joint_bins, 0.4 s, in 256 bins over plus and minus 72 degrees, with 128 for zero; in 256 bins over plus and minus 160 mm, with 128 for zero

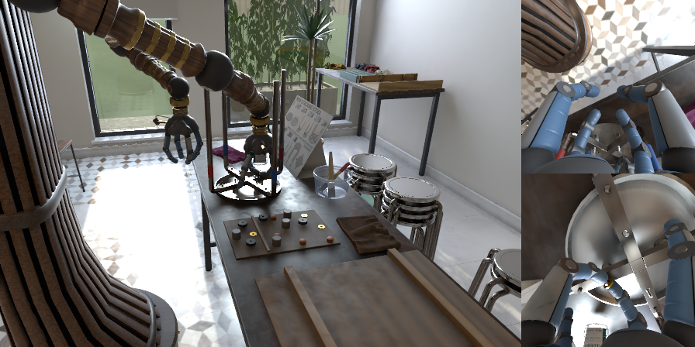R joints -11 63 -98 44 75 -65 -68, 679 183 47, 0 0 -100, -63 77 0, 5, tips 0 -14 162, 127 0 171, 0 10 163, -126 0 171. L joints 79 67 -132 128 44 -75 -11, 392 294 109, 0 0 -100, -27 96 0, 52, tips 0 36 179, 36 0 179, 0 -35 179, -36 0 179. Torso joints 499. Base. Camera 301 -1199 685, 24 88 -40, 96 -26 1

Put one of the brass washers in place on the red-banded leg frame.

129 129 128 131 127 127 129 0 128 128 128 128 128 128 128 128 128 128 128 128 128 128 128 128 128 128 128 68 128 128 128 128 128 128 128 128 128 128 128 128 128 128 128 128
